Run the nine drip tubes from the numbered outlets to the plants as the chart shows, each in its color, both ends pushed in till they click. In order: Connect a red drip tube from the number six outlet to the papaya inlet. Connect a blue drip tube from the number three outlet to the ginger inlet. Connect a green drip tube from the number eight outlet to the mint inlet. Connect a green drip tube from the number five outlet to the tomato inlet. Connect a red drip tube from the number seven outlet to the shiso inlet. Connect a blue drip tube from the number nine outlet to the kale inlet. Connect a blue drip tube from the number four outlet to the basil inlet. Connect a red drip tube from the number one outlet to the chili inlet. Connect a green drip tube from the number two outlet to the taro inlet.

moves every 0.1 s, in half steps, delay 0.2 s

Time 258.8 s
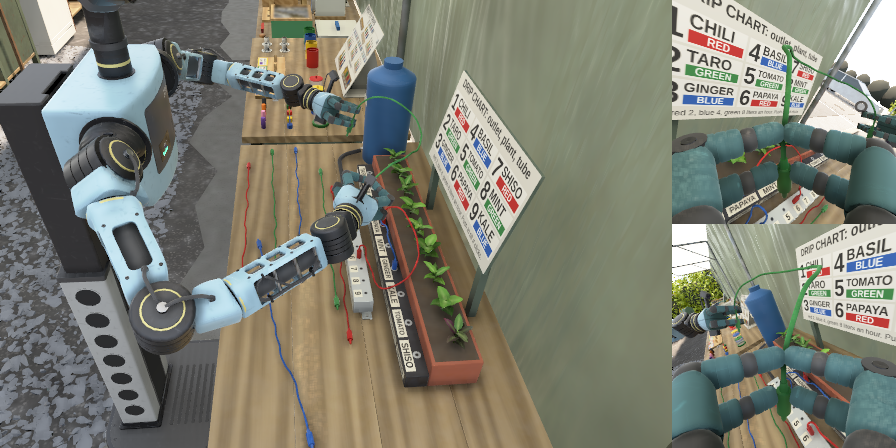C540 R525649467543505590584535459000t519494608i519507609m481511608r481488608e438649374 L522649538581501442448458426000t519506609i519493609m481489608r481512608e408647604

R527532492502562493500 L540524419517470487500e590498466
R516534498489560493500 L531532435522472492500e577496467
R510534498483560494500 L524536444528474494500e568498466
R506538498476562492500 L520538450533474496500e562504461
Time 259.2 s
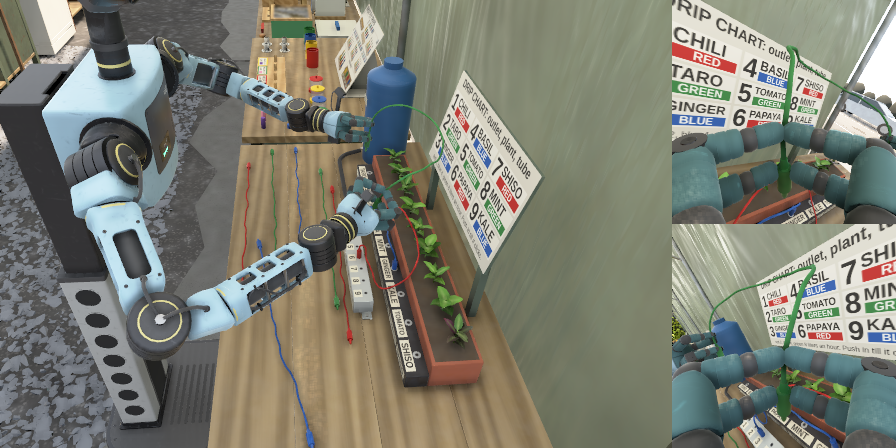C540 R531653465569498573569535436000t519494608i519507609m481511608r481488608e435651375 L530652525589495455457466417000t519506609i519493609m481489608r481512608e422648599

R503544497469564490500 L516540451537474497500e557510457
R498548501461564487500 L513544455539474496500e553516452
R495554504460564485500 L511548455538474494500
R490566508462556484500 L510560453534478494500
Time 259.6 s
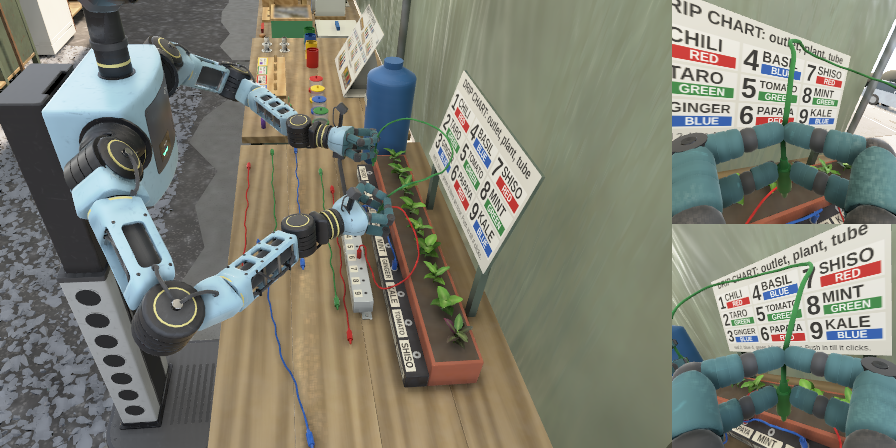C540 R533659465588502547545521413000t519494608i519507609m481511608r481488608e441648376 L533658518595499468468483407000t519506609i519493609m481489608r481512608e431650593

R488582513469546486500 L511576451528482494500
R482610515479530489500 L510602447518488496500
R477636517 L509624445510494498500e516558419
R472648517 L504636449e508556420
